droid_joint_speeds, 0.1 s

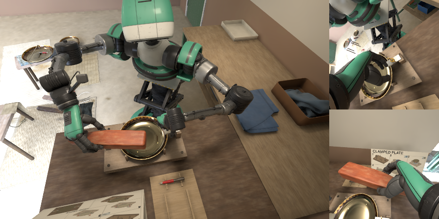R joints 119 19 -80 66 103 -61 39, 639 79 287, -20 51 -84, 93 37 0, 44, tips 15 16 125, 23 76 125, 7 75 125, -10 43 56, -22 42 51. L joints 102 64 -72 105 121 -107 -94, 433 252 134, 14 8 -99, 78 60 16, 24, tips 15 -27 125, 24 -66 125, 6 -66 125, -10 -40 66, -21 -39 60. Torso joints 139. Base. Camera 792 369 796, -56 -23 -80, -41 91 2

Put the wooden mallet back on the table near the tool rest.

[0.00, -0.01, 0.00, -0.01, 0.00, 0.00, -0.01, 0.69, 0.000, 0.000, 0.000, 0.000, 0.000, 0.000, 0.000, 0.000, 0.000, 0.000, 0.000, 0.000, 0.000, 0.000, 0.000, 0.10, -0.03, 0.15, 0.63, 0.30, 0.22, 0.69, 0.75, 0.000, 0.000, 0.000, 0.000, 0.000, 0.000, 0.000, 0.000, 0.000, 0.000, 0.000, 0.000, 0.000, 0.000, 0.000, 0.000, 0.000, 0.000, 0.00]
